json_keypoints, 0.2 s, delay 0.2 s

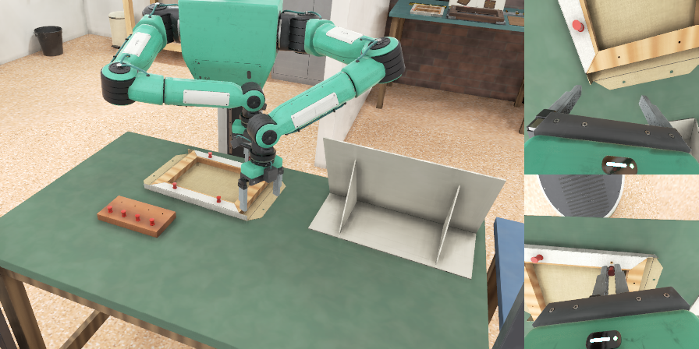R 385 119 62, 0 0 -100, 5 100 0, 12. L 594 177 59, 2 -1 -100, -75 66 -2, 110. Base. Camera 1605 290 784, -84 -9 -54, -13 99 3
{"right": {"points": [385.3, 118.9, 182.0, 384.3, 103.0, 62.0, 385.8, 134.9, 62.0]}, "left": {"points": [591.1, 178.7, 178.5, 545.3, 220.7, 57.0, 642.4, 134.3, 60.1]}, "base": [0.0, 0.0, 0.000]}

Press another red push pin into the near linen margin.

{"right": {"points": [385.2, 117.8, 178.7, 384.8, 108.1, 58.7, 385.7, 128.0, 58.8]}, "left": {"points": [591.0, 178.8, 178.5, 545.2, 220.8, 57.0, 642.3, 134.5, 60.0]}, "base": [0.0, 0.1, 0.000]}
